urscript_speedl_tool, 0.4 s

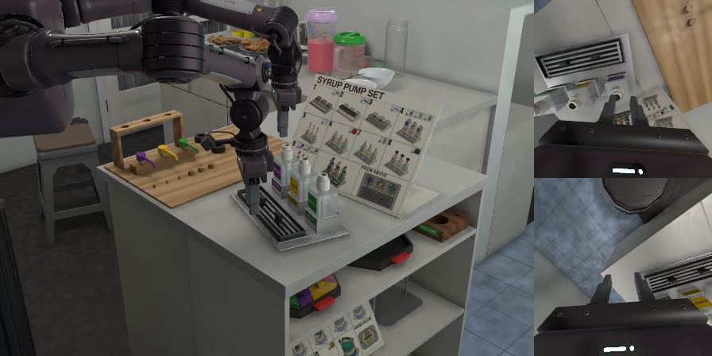R -40 624 1183, 0 100 0, -17 0 99, 40. L 32 597 1543, -3 100 0, -13 -1 99, 25. Base. Camera 783, -1 43 90, 100 1 0

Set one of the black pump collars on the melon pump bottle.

speedl(in_tool([0.000, 0.001, 0.000, 0.00, 0.00, 0.00]), a=5) # right
rq_move(161) # right
speedl(in_tool([0.104, 0.202, 0.036, 0.00, -0.02, 0.23]), a=5) # left
rq_move(198) # left
set_base([0.000, 0.000, 0.000])
